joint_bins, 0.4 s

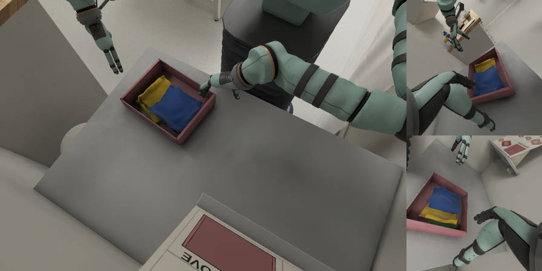R joints 38 88 -52 105 126 -48 -32, 426 -341 965, 0 1 -100, 54 84 0, 81, tips 12 -9 104, 18 87 105, 4 88 106. L joints 70 45 -78 124 68 -61 53, 354 -5 966, 0 0 -100, -43 90 0, 80, tips 12 7 104, 18 -84 106, 4 -86 106. Torso joints 316. Base. Camera 674 181 1598, -28 -23 -93, -57 82 -3

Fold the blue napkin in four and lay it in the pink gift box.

126 130 129 128 129 130 126 255 128 128 128 128 128 128 128 128 128 127 129 128 130 126 126 132 255 128 128 128 128 128 128 128 128 128 128 128 128 128
